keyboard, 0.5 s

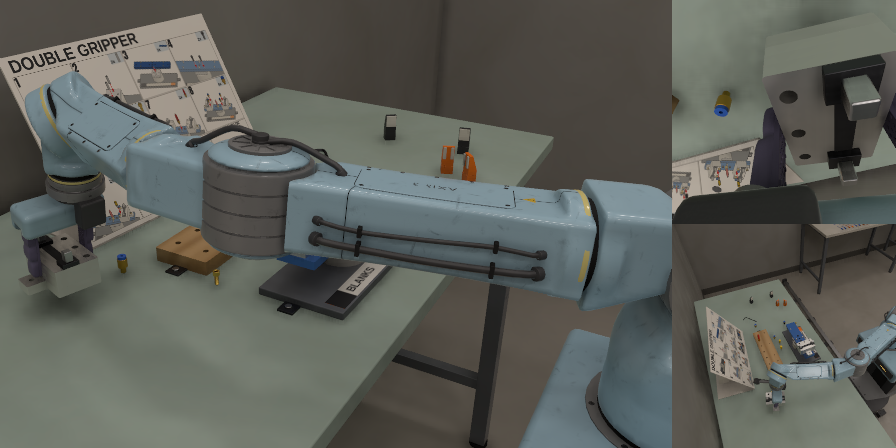R -323 480 858, -9 99 10, -72 1 -70, 58. Base. Camera 549, 1 45 89, 100 -2 0

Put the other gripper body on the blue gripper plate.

> d34 r91 w14 q19 x10
